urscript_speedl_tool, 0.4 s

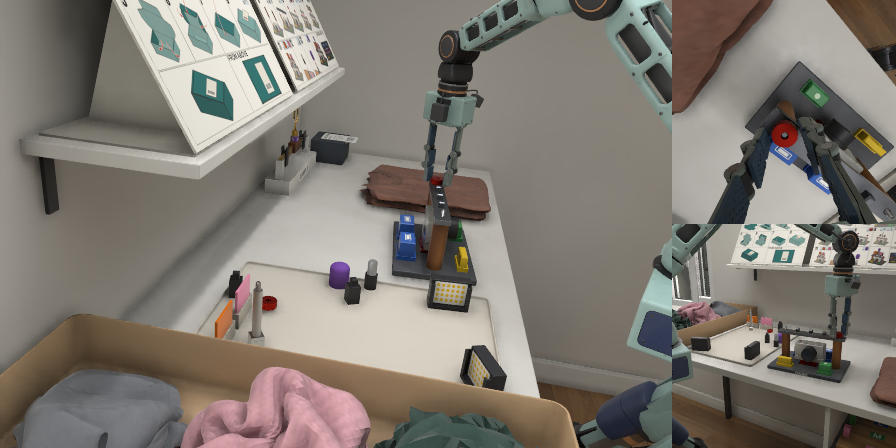R 268 374 1245, 0 100 0, 76 0 -65, 39. Base. Camera 530, 3 38 92, 100 -9 0

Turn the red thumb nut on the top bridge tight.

speedl(in_tool([-0.001, -0.002, -0.001, 0.02, 0.00, -2.23]), a=5)
rq_move(183)
set_base([0.000, 0.000, 0.000])
